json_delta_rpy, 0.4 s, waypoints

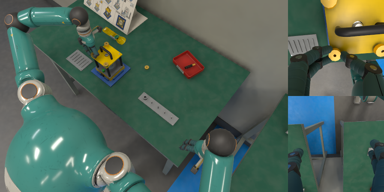R 322 -427 203, 1 1 -100, 0 100 1, 126, tips 0 -75 146, 12 74 147, -12 74 147. L 421 256 153, 0 0 -100, -16 -99 0, 13, tips 0 16 145, 12 -15 145, -12 -15 146. Base. Camera 98 -376 968, 33 31 -89, 65 -76 -2

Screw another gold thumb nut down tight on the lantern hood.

{"right": {"position": {"x": 0.4, "y": 0.2, "z": 0.0}, "index": {"index_x": 0.0, "index_y": -0.1, "index_z": 0.0}}, "left": {"position": {"x": -1.0, "y": 1.7, "z": -0.2}, "rotation": {"roll": 0.1, "pitch": 0.0, "yaw": -51.2}, "grip": 0.00, "thumb": {"thumb_x": 0.0, "thumb_y": -13.1, "thumb_z": -5.3}, "index": {"index_x": 0.0, "index_y": 9.5, "index_z": -3.6}, "middle": {"middle_x": 0.0, "middle_y": 10.4, "middle_z": -3.8}}}
